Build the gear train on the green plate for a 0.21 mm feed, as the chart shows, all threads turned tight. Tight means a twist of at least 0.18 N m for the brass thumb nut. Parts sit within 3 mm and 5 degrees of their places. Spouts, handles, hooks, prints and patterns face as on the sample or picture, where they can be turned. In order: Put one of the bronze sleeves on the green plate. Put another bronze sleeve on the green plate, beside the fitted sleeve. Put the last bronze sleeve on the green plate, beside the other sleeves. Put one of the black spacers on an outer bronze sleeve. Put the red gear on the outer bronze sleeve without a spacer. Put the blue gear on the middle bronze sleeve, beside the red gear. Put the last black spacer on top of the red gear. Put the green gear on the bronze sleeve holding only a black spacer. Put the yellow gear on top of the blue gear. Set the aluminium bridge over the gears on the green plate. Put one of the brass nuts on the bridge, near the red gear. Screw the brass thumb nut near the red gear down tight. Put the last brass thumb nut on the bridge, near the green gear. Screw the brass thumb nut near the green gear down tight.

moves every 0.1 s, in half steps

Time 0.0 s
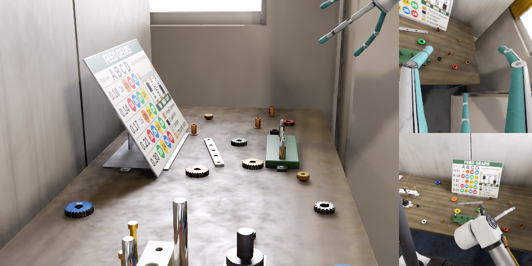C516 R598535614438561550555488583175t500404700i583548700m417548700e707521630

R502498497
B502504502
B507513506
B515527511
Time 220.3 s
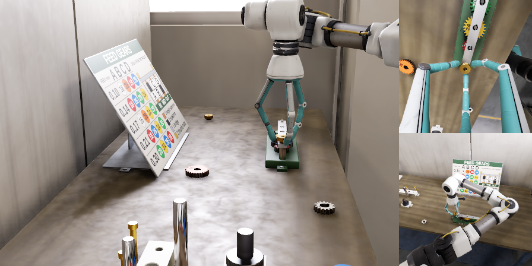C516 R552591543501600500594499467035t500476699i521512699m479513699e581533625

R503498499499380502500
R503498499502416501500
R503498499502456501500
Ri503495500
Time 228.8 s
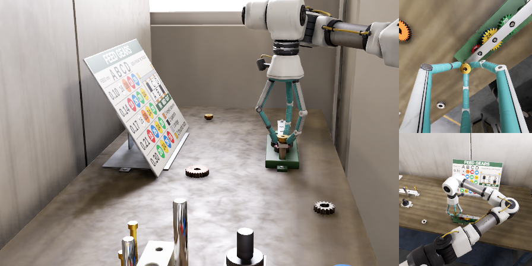C516 R552591543500600500599500510022t500482698i514509699m485509698e582532626

R503496499500538500500i463478481m536477481
R503496499500534500500t500530488i463478480m536477480
hold
hold
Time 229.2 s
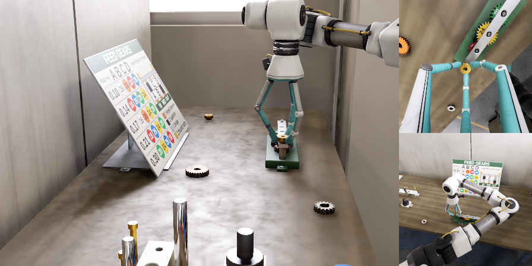C516 R552591543500600500600500491022t500482698i515509699m486510698e582532626

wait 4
R504496500
hold
hold
R504496500500512500500
R504496500500524500500
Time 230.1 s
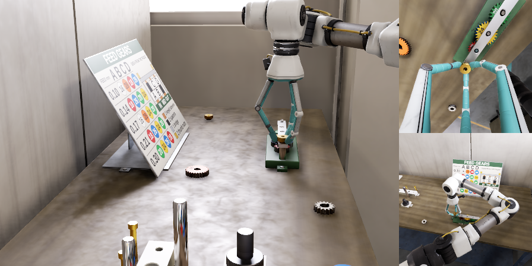C516 R552591543500600500599500489022t500482698i514509699m486510698e582532626

R504496500500532500500i462479480m535475480
R504496500500534500500
R504496500500536500500
R504496500500534500500
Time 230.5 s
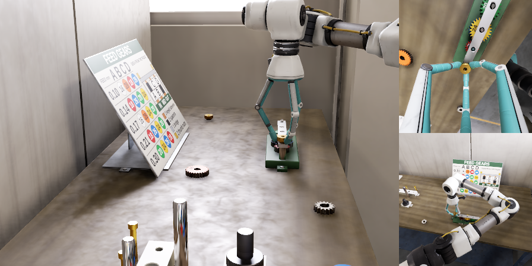C516 R552591543500600500596500470022t500482698i514508698m486511698e582532626

R503496499500524500500
Ri461482480m534473480
hold
Ri460484480m533471480
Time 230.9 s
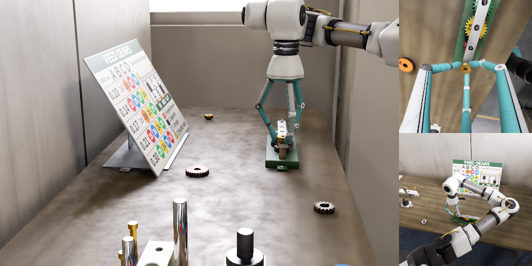C516 R552591543500600499592500461022t500482698i515507698m487512698e582532626

hold
R504494500502502501500i459484480m533470480
R504494500502508501500
R503496499500514500500
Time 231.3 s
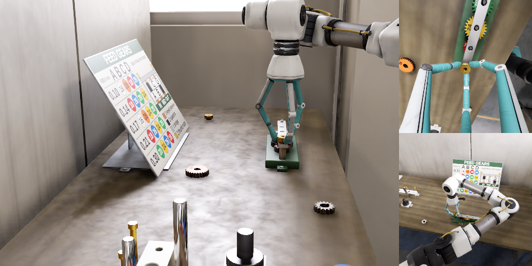C516 R552591543500600500592500460022t500482698i515508698m486511698e582532626

R503496499500518500500i460485480m532470480
R504496500500518500500
hold
hold
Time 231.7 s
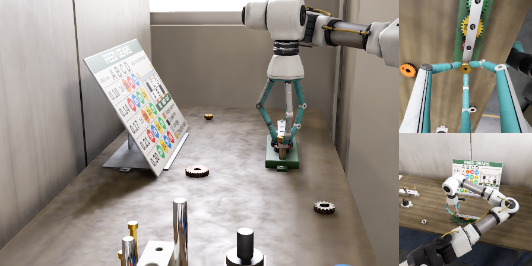C516 R552591543500600500588500452022t500482698i515508698m485510698e582532626

Ri459486480m534471480
hold
R503496499500502500500
R503496499500504500500m533471480
R503496499500508500500
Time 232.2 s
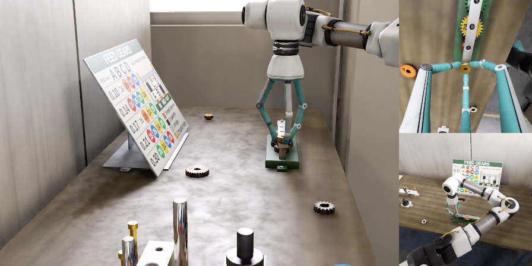C516 R552591543500600500587500451022t500483698i515508698m485510698e582532626

R504496500500512500500
R504496500499516502500t500529489i458487480m533470480
R504496500499516502500
R503496499500512500500
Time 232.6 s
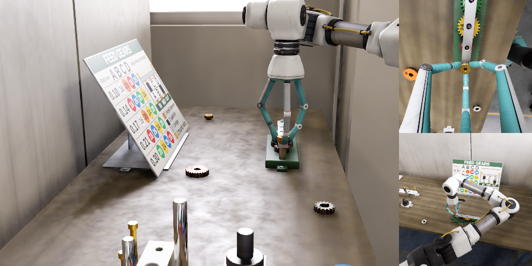C516 R552591543500600499583500444022t500482698i514508698m485510699e582531626

Re499508502
hold
hold
hold
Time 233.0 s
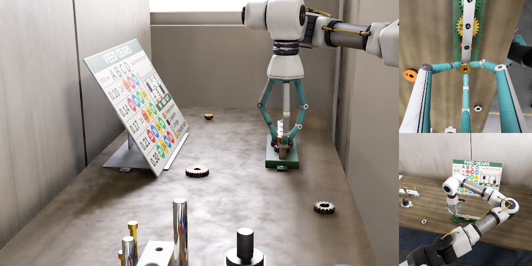C516 R552591543500600500582499443022t500483698i515508698m485510698e582533626

hold
Ri457488480m532469480
hold
hold
hold
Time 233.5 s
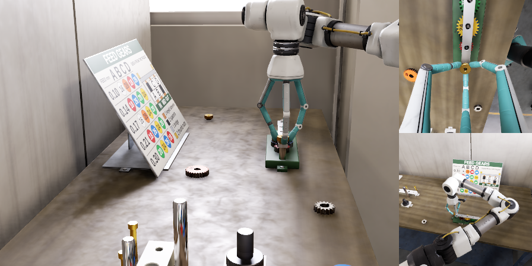C516 R552591543500600499582499443022t500482698i512511698m485509698e582533626

Ri460485480m533469479
Rt500530488i485475489m533469479
R514494500t500530488i498482497m530499489
hold
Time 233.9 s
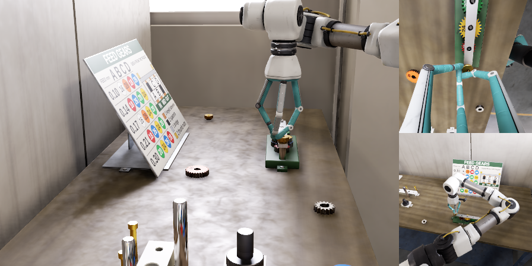C516 R550591544500600500582500442019t500490696i481501685m494483691e582533626

R516494493500500500500t500528489i497486496m530503489
Rt500528488i496486495m532502488
Rt500529488i495486495
Ri495487495m530499488
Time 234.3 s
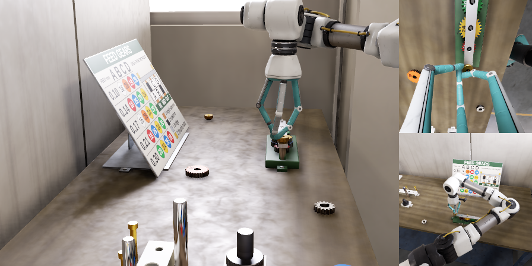C516 R550591544499600500581501442019t500490697i480500687m494484692e582533626

Rt500519493i505493501m521504494
Rt500499500i525505509m501515503
R517496492t500486502i540513512m485525507
Rt500484502i542514512m483526507
Rt500486501i543518512
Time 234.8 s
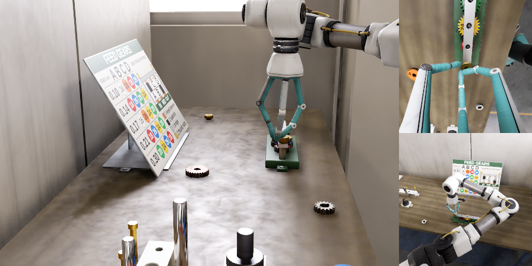C516 R551589543499600499581500442018t500478699i496501690m481503698e581533625

Rt500495500i542518511m496511501
Rt500500501i541518510
R504510505t500502500i541518510m501503500
R504506505i541518510
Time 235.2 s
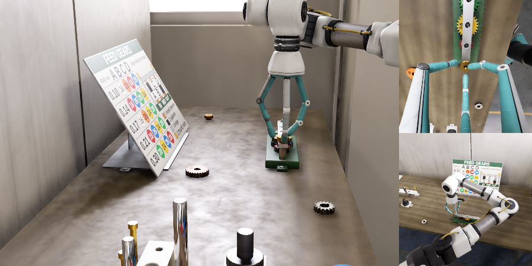C516 R551589543499600499582500442032t500473700i512508693m477513699e581533625

R506498506i542518510
R506492506
R504474500500500500500i487495499
R504470498i473489497
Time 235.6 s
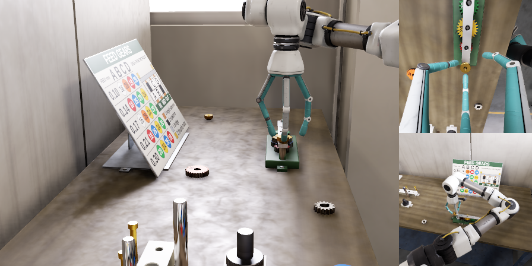C516 R552588544500600499582500442058t500474699i548524703m478513699e581533626

R502472497501500498500i475489497
hold
R504490498i496498499
hold
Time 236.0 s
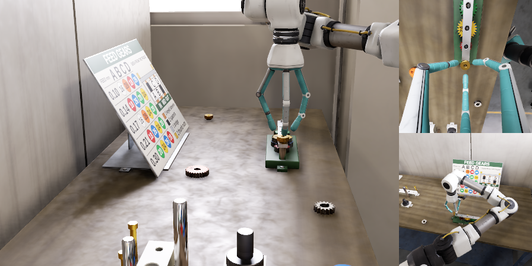C516 R552585544501600500582499442040t500474699i524513700m478513699e580533624

hold
hold
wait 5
R501498498502490501500
R501498498502478501500
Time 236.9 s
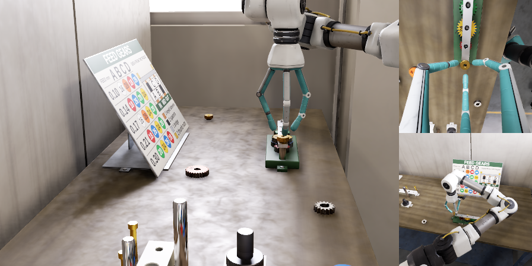C516 R552584543501600500582499443040t500474699i523513699m478513699e580533624

R503500499500458500500
R503500499499438502500
R504500500499420502500
R504500498499410502500
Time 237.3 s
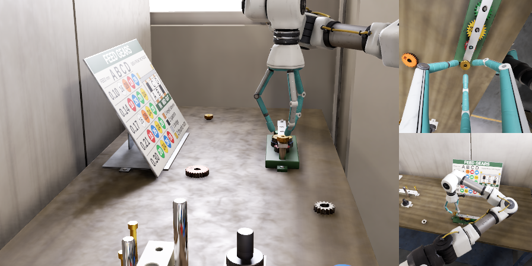C516 R552585544500600500596500472040t500474699i523513699m478513699e580533624

R504500498500420500500
R503502499500438500500
R503510499502462501500
R503520499
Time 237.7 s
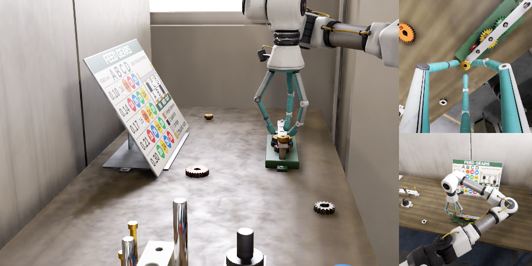C516 R552586543500600500599500512040t500474699i523513699m478513699e580533625

R503526499499494502500
R503526499
R503518499
R503508499500500500500
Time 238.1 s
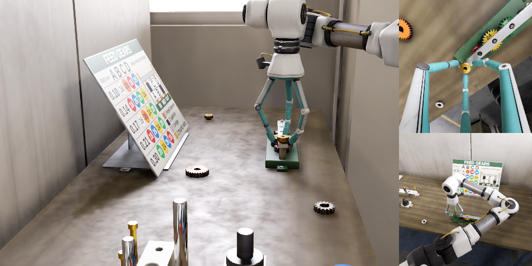C516 R552590543499600500599501515040t500474699i523513699m478513699e582532626

hold
hold
hold
Rt500504500i496498500m504497500
hold
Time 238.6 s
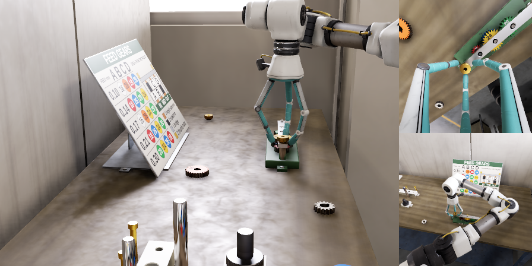C516 R551591543500600500599500515038t500474699i522513699m478513699e581533626

Rt500504500m504497500
Rt500504500i496498500m504498500
Rt500504500m504498500
Rt500504500i497498500m501500500
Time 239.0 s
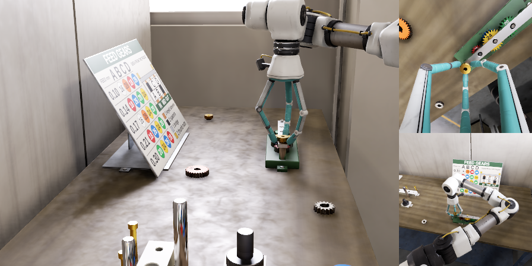C516 R551591543500600500599500515027t500480699i517510699m483510700e581533626

Rt500499500i496498500
Rt500501500i500499500m501499499
Rt500513495i485491494m518490493
Rt500524491i472484487m531483486
Rt500525490i469482485m532482485
R506496499500502500500t500523492m531482486
R506496499500510500500
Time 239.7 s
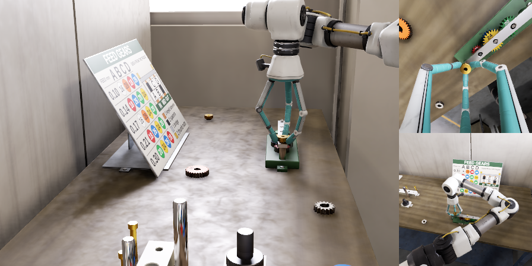C516 R551591543500600500599500515022t500483698i515509699m484509699e581533626

R506496499500520500500
R503496499500530500500t500526490i465481483m534480483
R503496499500534500500t500530488i461479480m538478480
R503496499500530500500t500533486i457478477m541474477
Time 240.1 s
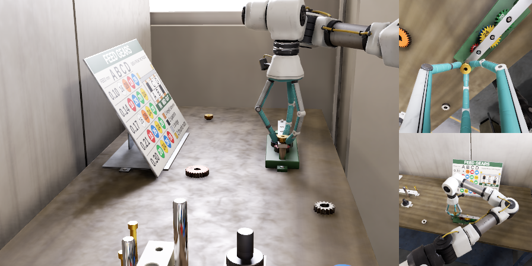C516 R551591543500600500600500500022t500483698i516507699m486511699e581533625

Rt500529488i460482480m536475480
R504496500t500532486i455481476m539472477
Ri454482476m538471477
Rm538470477
Ri454483476
R504496500502504501500
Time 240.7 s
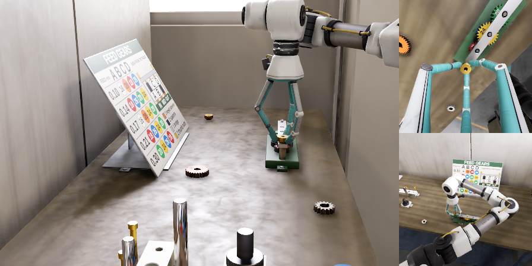C516 R551591543500600500600500493021t500483698i517506698m487511699e581533625

R504496500502510501500i453484476m537469477
R504496500500516500500
R504496500500520500500
R504496500500518500500i452486476m536467477
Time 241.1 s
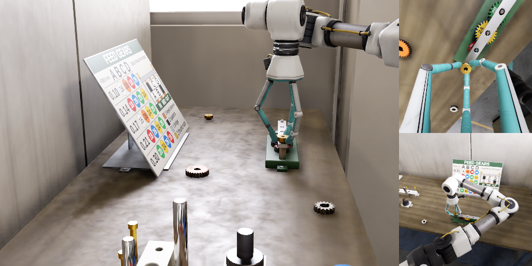C516 R551591543500600500599500486021t500484698i517505698m487512698e581533625

hold
Rt501532487i451488476m535465477
hold
Rt501531487i450489476m535464477
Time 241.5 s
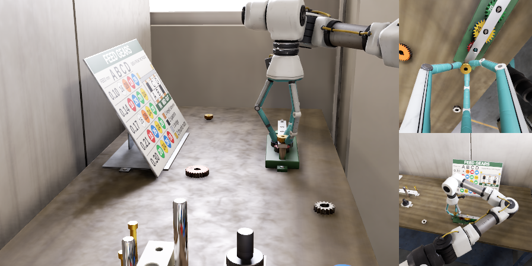C516 R551591543500600500598500481021t500484698i517506698m487512699e581533625

hold
hold
Rt501532487i450490475m534463476
hold
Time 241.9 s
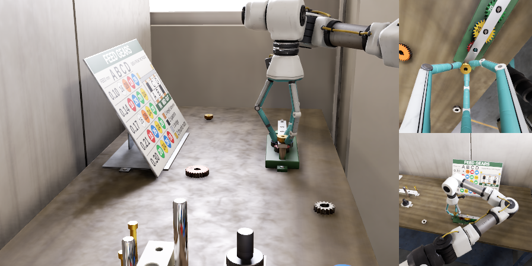C516 R551591543500600500598500482021t500483698i516506698m487511699e581533625

hold
hold
Rt501531487i450490476m535463476
hold
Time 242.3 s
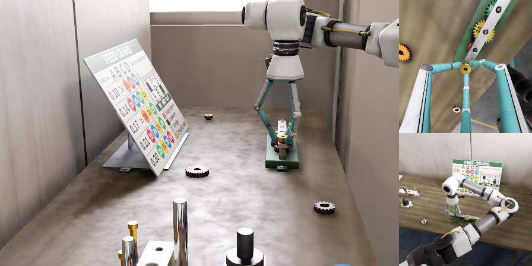C516 R551591543500600500598500482021t500483698i516507698m486511699e581533625

hold
Rt501532487i449491475m535463476
Rt501532487
Rt501531487
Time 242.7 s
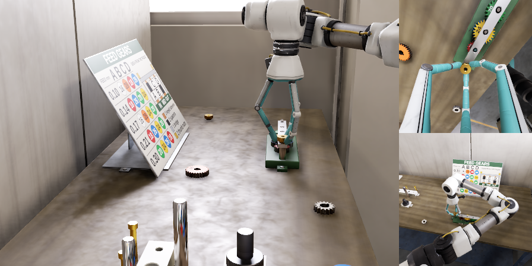C516 R551591543500600500598500482021t500483698i515508698m485510699e581533625

Rt501531487
Rt501531487i450491475
Rt501531487
R503496502502504501500t501533487i486480492m536464475
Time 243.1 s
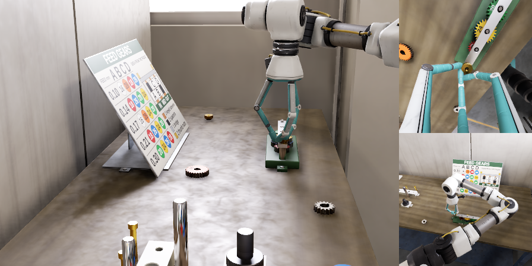C516 R550591543499600500598501481025t500487696i474507681m493485691e581533625

Rt500533487i503480500m535499486
hold
Rt500531487i497484495m536500485
Rt500532486i495483493m537499484
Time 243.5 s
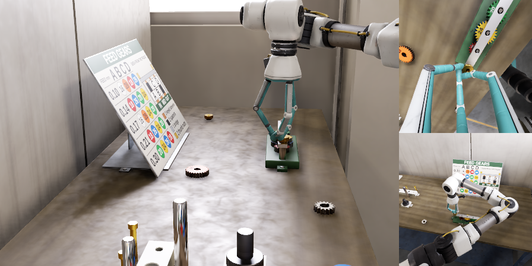C516 R550591544499600500598501480020t500490697i478501686m494483692e581533625

Rt500533486
R506496499500500500500i495484493
Ri494484492m538499483
Rt500533485i494483492
Rt500529487i492486492m536501484
